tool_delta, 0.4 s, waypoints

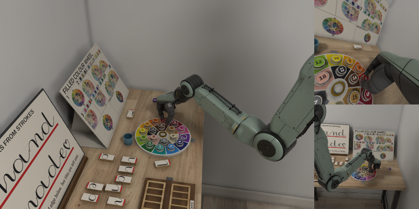R 52 783 971, 0 100 0, -58 0 81, 8, tips 20 37 148, 21 74 149, 9 54 76, -13 52 68. Base. Camera 815, 1 59 81, 100 -2 0

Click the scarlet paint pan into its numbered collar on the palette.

R499500498500500500492t501512497i502488497m500501499r500500500 B500500500
